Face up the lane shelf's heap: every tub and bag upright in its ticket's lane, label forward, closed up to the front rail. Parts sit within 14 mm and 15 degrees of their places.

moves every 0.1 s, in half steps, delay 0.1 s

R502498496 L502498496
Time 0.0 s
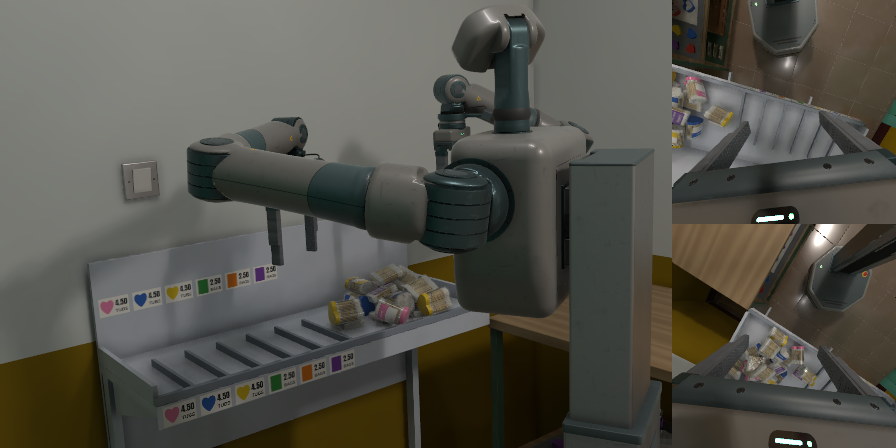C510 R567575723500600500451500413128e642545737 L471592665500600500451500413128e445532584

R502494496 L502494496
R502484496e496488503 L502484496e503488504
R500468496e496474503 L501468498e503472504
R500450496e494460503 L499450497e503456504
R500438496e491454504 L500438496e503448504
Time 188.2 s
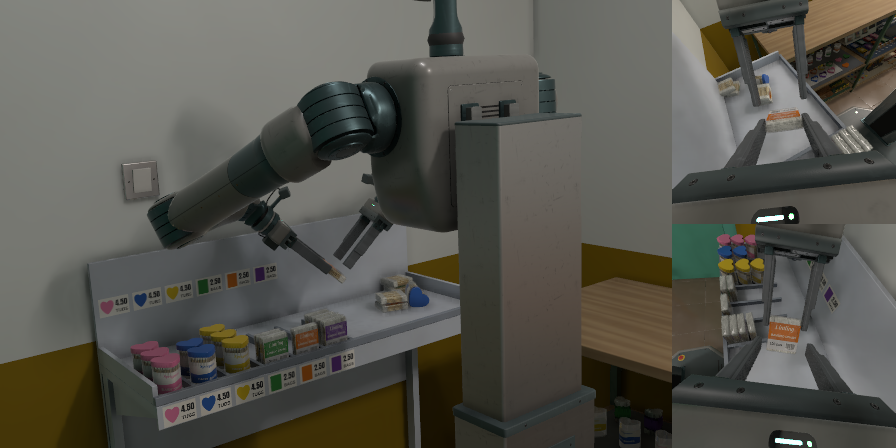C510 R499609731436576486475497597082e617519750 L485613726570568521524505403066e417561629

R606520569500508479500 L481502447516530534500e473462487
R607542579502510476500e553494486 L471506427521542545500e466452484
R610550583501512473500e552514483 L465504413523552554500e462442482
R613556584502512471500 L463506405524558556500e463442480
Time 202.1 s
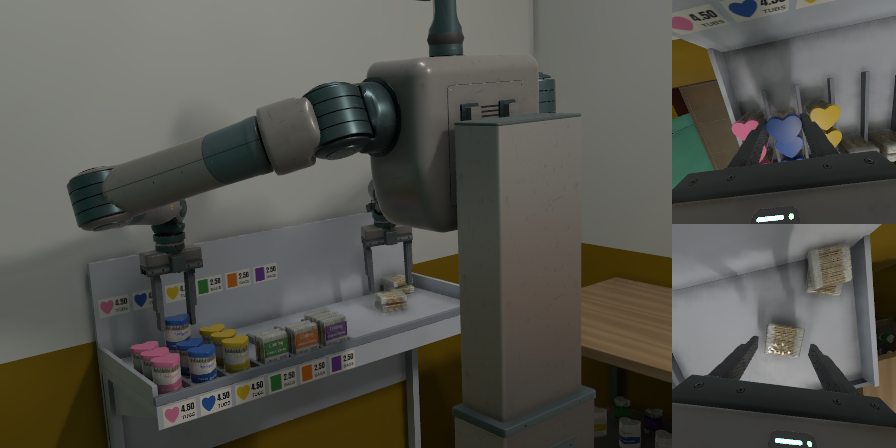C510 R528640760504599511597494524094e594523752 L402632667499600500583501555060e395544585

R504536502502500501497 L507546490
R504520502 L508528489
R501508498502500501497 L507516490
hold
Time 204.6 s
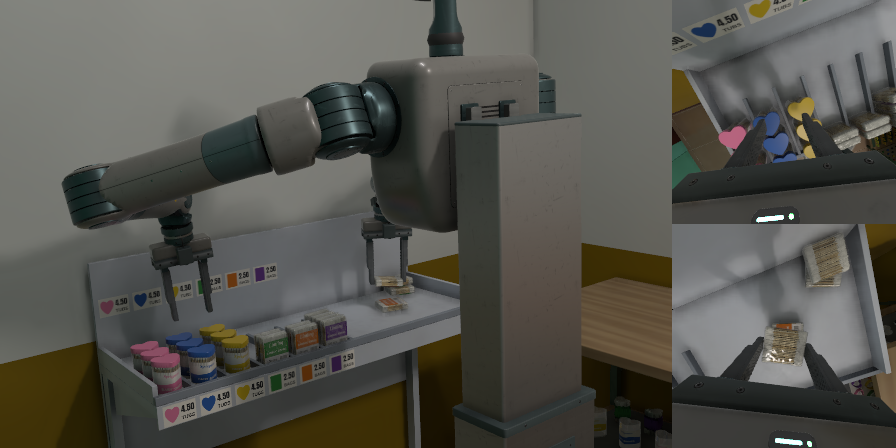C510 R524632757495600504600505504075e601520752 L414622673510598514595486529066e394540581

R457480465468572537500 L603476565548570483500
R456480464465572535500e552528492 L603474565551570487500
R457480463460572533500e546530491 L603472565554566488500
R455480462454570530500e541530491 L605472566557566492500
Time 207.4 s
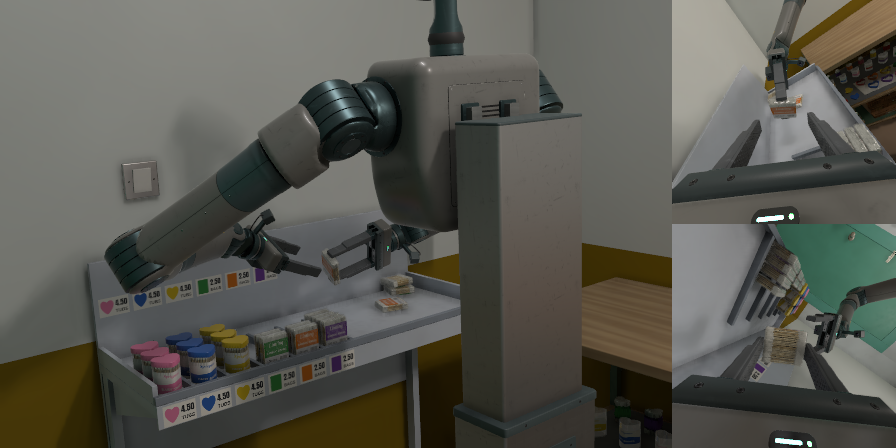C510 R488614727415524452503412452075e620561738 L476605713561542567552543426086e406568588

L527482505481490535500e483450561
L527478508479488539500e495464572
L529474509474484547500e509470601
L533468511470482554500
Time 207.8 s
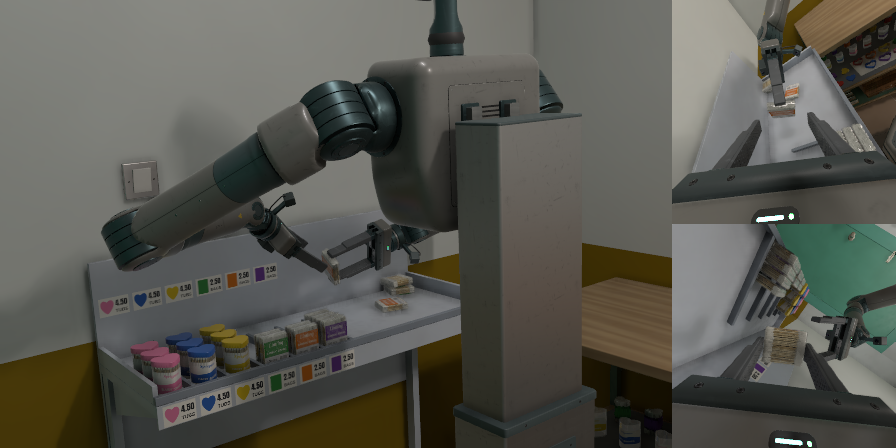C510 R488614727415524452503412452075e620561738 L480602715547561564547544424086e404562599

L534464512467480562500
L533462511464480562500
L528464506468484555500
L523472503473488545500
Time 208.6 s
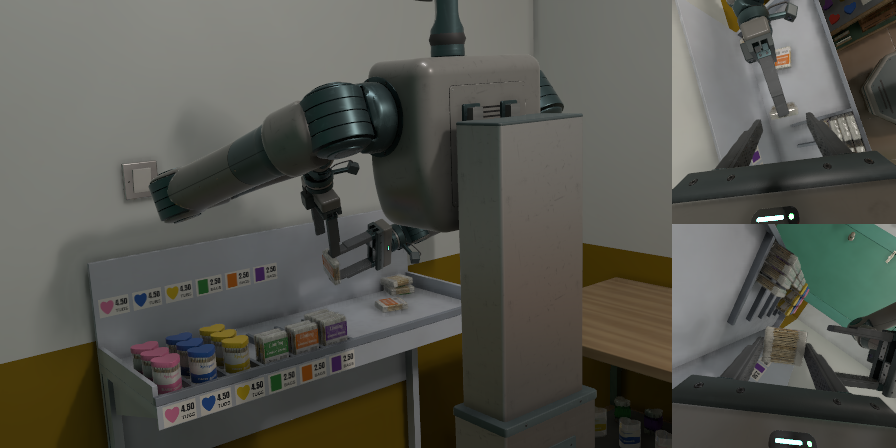C510 R488614727415523452503412452075e620561738 L488598719505588547538542418078e417550637

L501556528
L504550527
L505544521
L503536515
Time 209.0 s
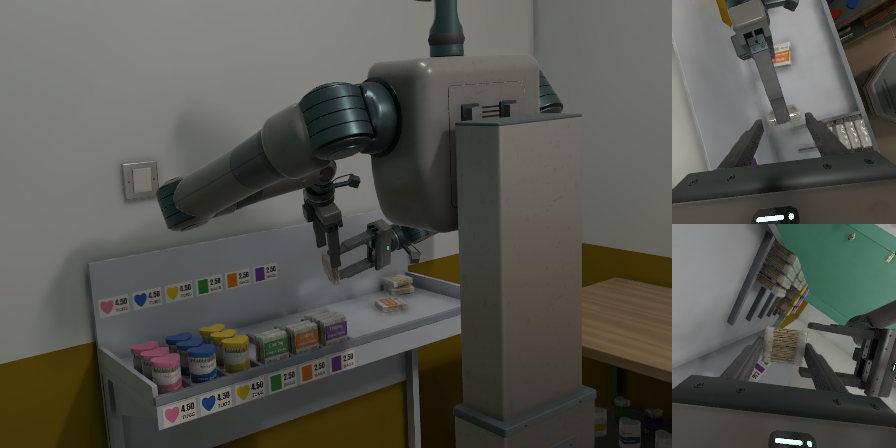C510 R488614727415523452503412452075e620561738 L488607724505588547538542418078e420555638

L501522507
L500510504502500501485
L500502500
hold
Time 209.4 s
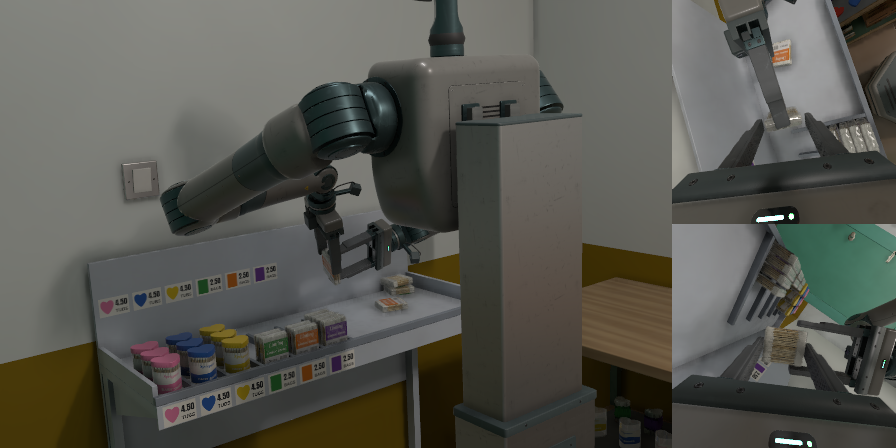C510 R488614727415524452503412452075e620561738 L488610725505588547538542418067e421556638

hold
R500498496500500500516
hold
hold
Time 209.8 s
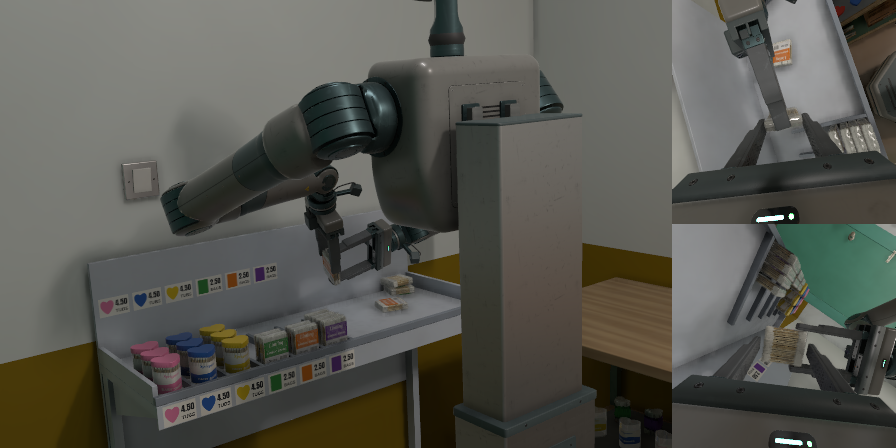C510 R488614727415523452503412452091e620561738 L489610725504588548538543418066e421557638

R499498497
R501498498
R515492506
R536488517502500501500
R562482533508498502500
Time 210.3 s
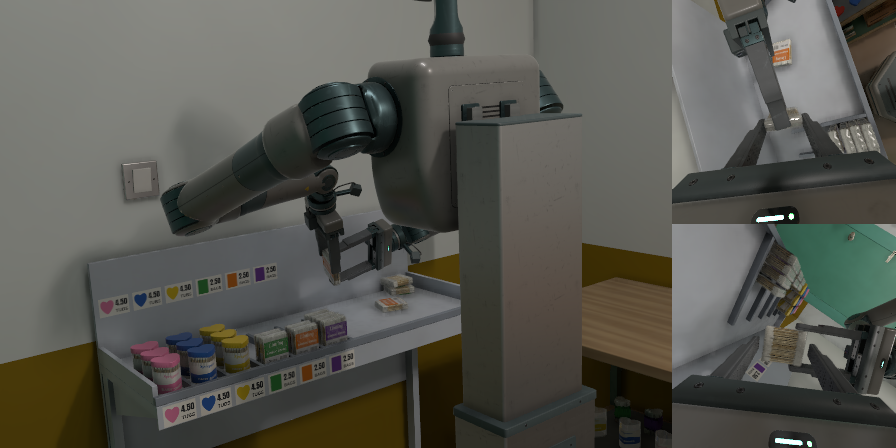C510 R490613728415523452503412452091e621560738 L488610725504588548538542418066e421557638

R579480547515498501500 L500496496500498500500
R580486555535494503500 L495498488497490496500
R567496557553490504503 L488500480493478492500
R548508554571486504500 L478504465486462483500
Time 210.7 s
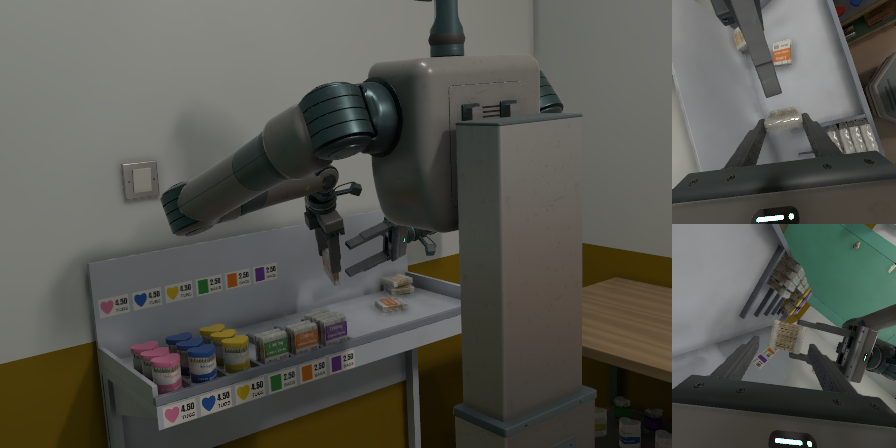C510 R502611737416529454505421439094e630554738 L488610724504588547542541419066e421557637

R535514553581484505500 L469504452481446476500
R530516553587484507500 L465506442479434472500
R529516555587482507500 L464506437477426471500e493524471
R531514556588478505500 L463506434476424473500e493522471
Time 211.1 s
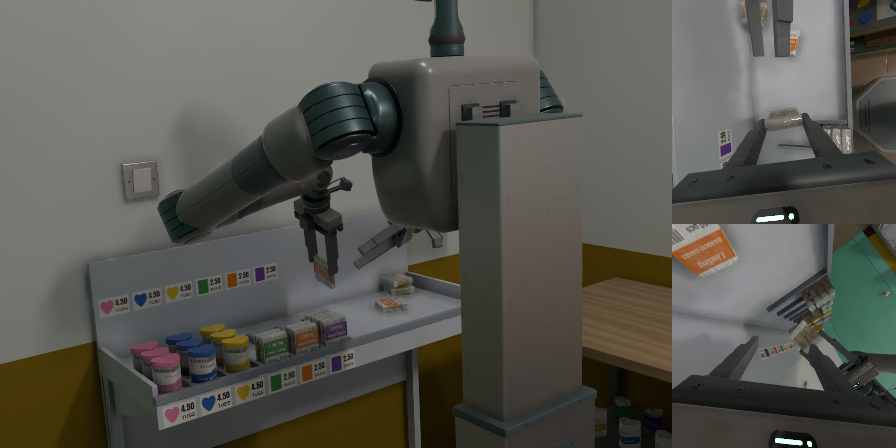C510 R507614746418545464515456411094e635549738 L483611717503593538571524434066e420561633

R530514553586474501500 L462506436475422475500
R530516553584470496500 L462506436476422478500
R529516555583468493500 L459506437477420480500
R530514553583464490500 L460506435477420483500
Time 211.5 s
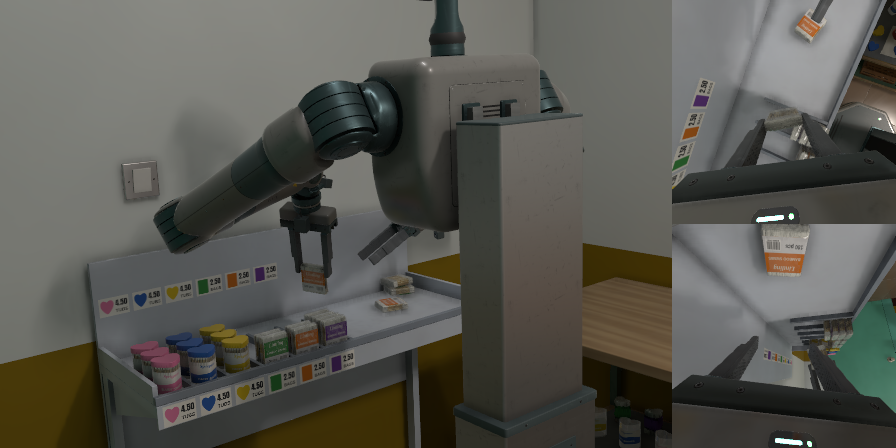C510 R512617755423559477530501404094e637543739 L477612707502597526595506469066e419565628

R531514556584464489500 L461506433476418485500
R531512556580462487500 L463506434476418489500e485498481
R532512554579460484500 L463504434475418491500e475476487
R534512555575456479500 L462504436476420494500e467460489
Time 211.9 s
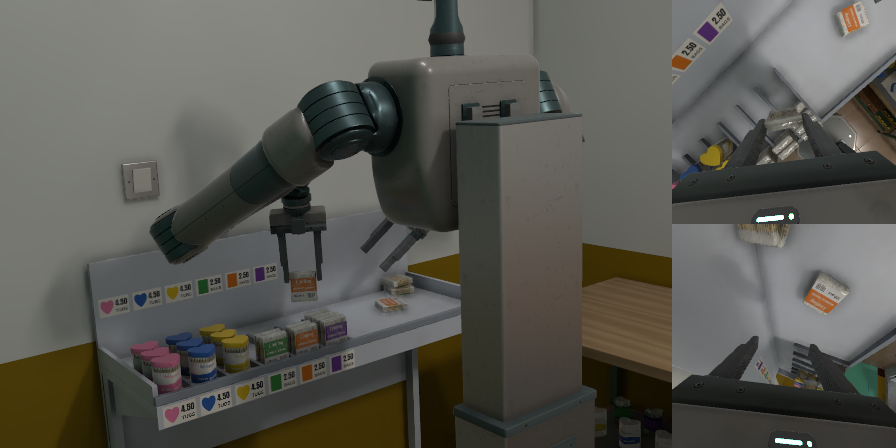C510 R517619764430571491550539422094e637538740 L471614697500599513599498514066e417566624

R534514555572452476500 L463504439478422495500e464452487
R534514555570450472500 L466504445481430497500e472460489
R534512555569448469500 L474502456485444499500e475464491
R534512555567448468500 L484500471489464499500e485478494
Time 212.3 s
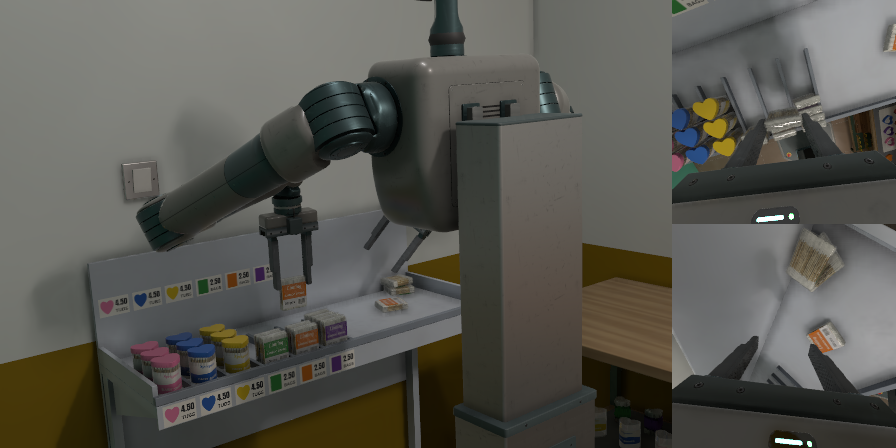C510 R523622774442581504573554458094e636534742 L466615688500600502586499552066e412559622

R534510555566448467500 L492498485
R535512553562446465500
R537510554558444461500
R537510554553444456500
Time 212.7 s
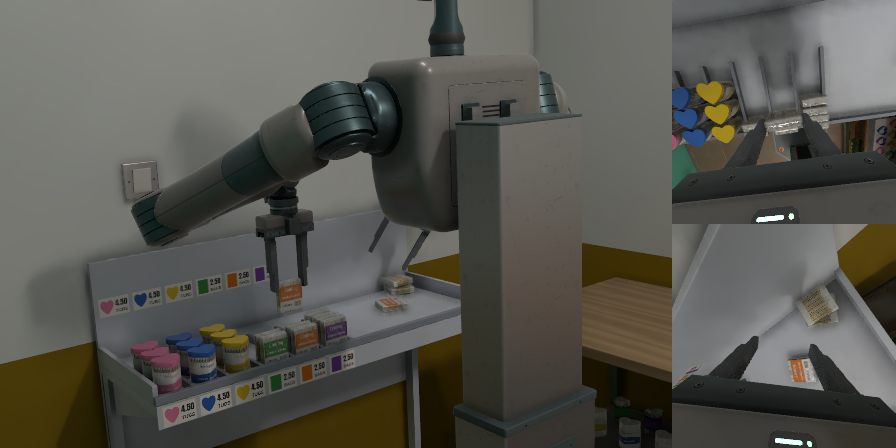C510 R528624783454587518589546502094e633531743 L465615686500600500581500558066e411558621

R537510554551442453500
R535508553549442452500
R533508552548444453500e459484517
R530504546541452458500e466488513 L500498496
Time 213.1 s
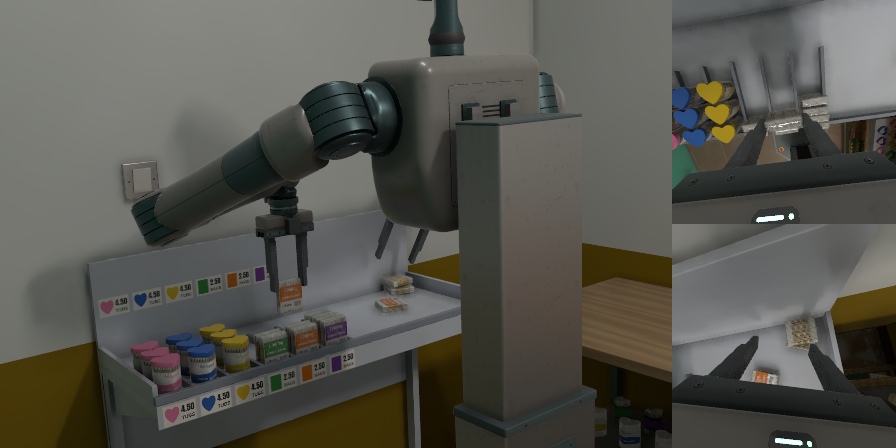C510 R534626792469590530590517540094e628529746 L465615686500600500581500558066e411558621

R524504536534462466500e472494510
R515500522521476477500e481500506
Re486500504
hold
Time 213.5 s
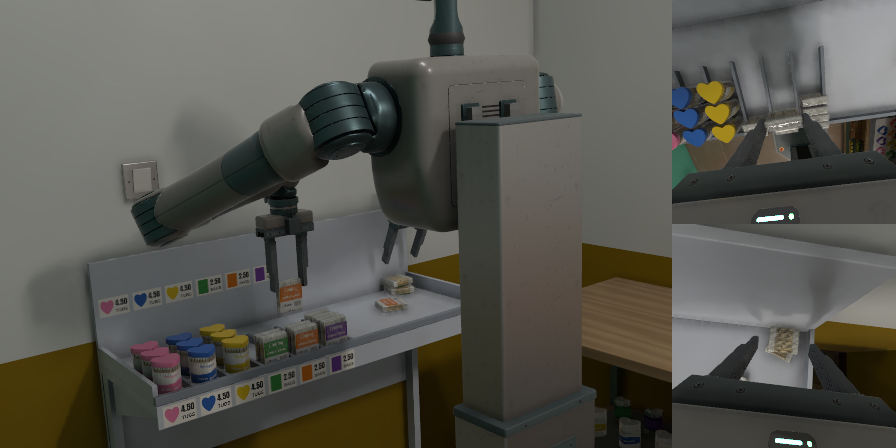C510 R537627797477589539582496557094e626528747 L465615686500600500581500558066e411558621

hold
L499498497
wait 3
L497498496
R497496496
hold
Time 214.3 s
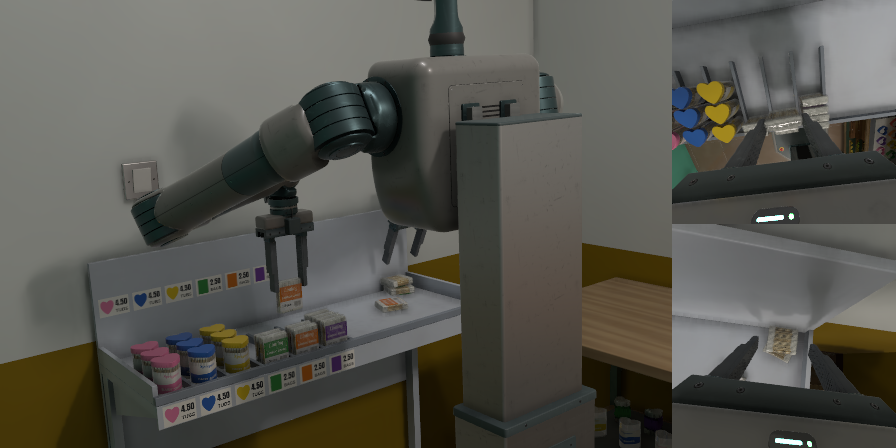C510 R537627797477589539582496557094e625528747 L464615686500600500581500558066e411558621

hold
L500498496
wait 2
R503512490499500497500 L502518492502500501500
R506528485 L504542489
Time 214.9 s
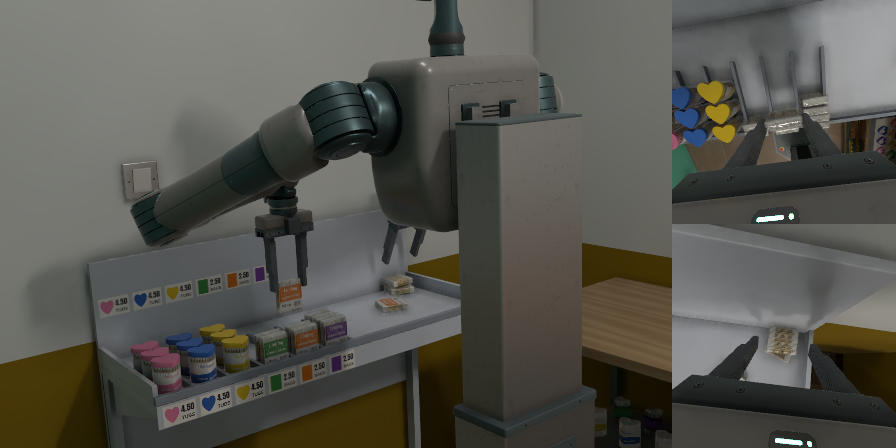C510 R537627797477589539582496557094e625528747 L464615686500600500581500558066e411558621

R504552489498500495500 L505574487
R500566500498500495500 L505594487502500501500
R494568511 L503596490
R490562518e454534505 L503590490
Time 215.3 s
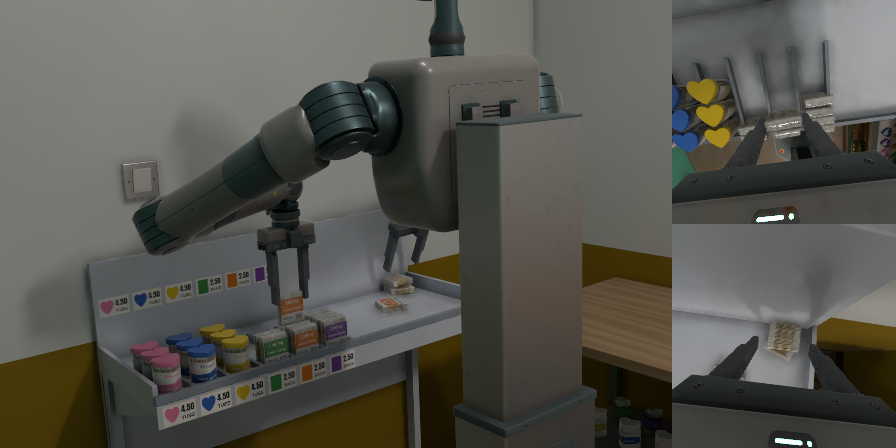C510 R538635796480590538582494557094e621533747 L465626685500600500581500558066e413565618

R490546515e461524504 L503568490
R493534510500500500497 L506550489
R495516504 L507530488
R499506502500500500497 L506516489
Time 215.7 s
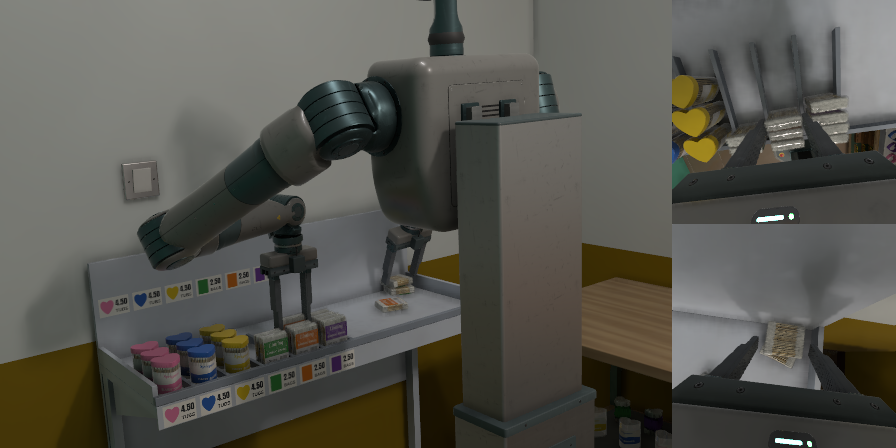C510 R536643799480590538582494557091e617536747 L466637684499600500581500558066e415569615

hold
R499498497500500500497 L501502494500500500507
R499498497
R499498497500500500497
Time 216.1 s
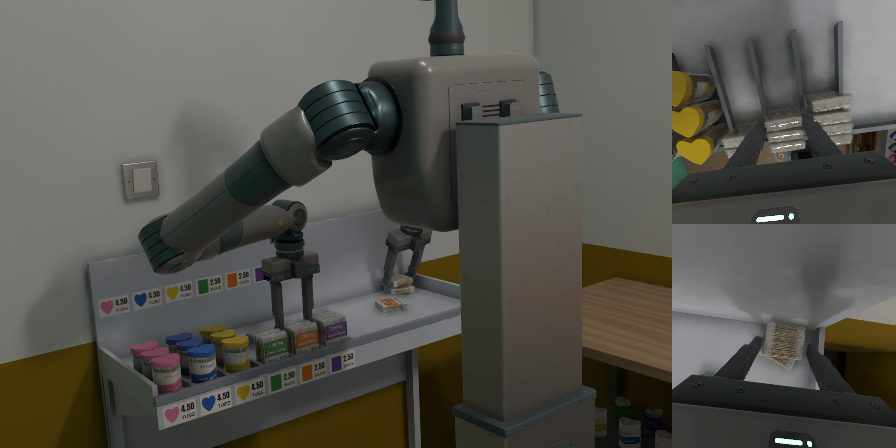C510 R536644799480590538582494557085e616536747 L466639683499600501581500558073e415570615

hold
R499496497502500501497
hold
R500496496500500500497
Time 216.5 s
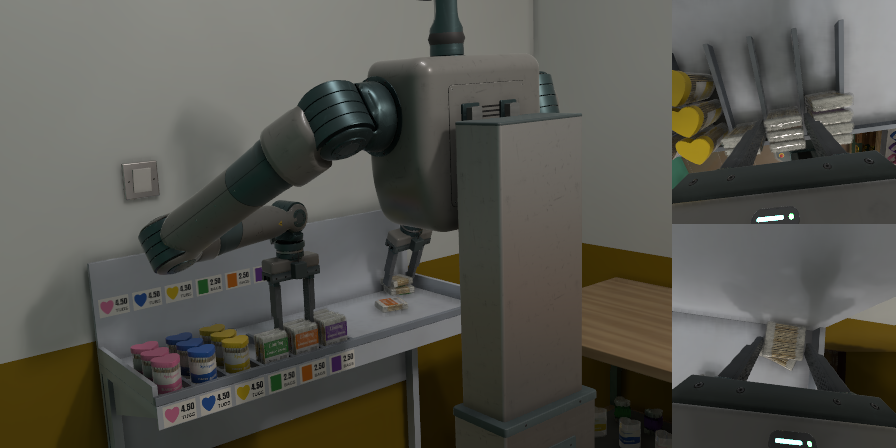C510 R536644799480590538582494557079e617536747 L466639683499600501581500558073e415570615

hold
R501498498500500500497
hold
R499498497500500500497
